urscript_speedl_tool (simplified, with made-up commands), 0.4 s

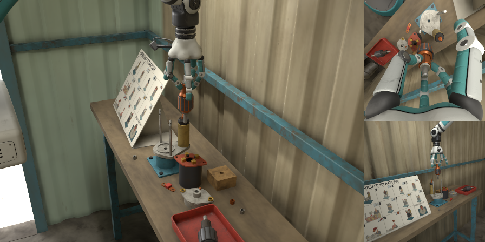R 11 434 1100, 0 100 0, 92 0 40, 21, tips 0 -17 146, 89 -29 145, 12 16 146, -11 15 146, -90 -29 145. Camera 757, 0 45 89, 100 0 0

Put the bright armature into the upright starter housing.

speedl(in_tool([0.125, -0.095, 0.105, 0.00, 0.00, 0.00]), a=5)
rq_move(244)
set_thumb([0.000, 0.000, 0.000])
set_index([0.000, 0.000, 0.000])
set_middle([0.000, 0.000, 0.000])
set_ring([0.000, 0.000, 0.000])
set_little([0.000, 0.000, 0.000])
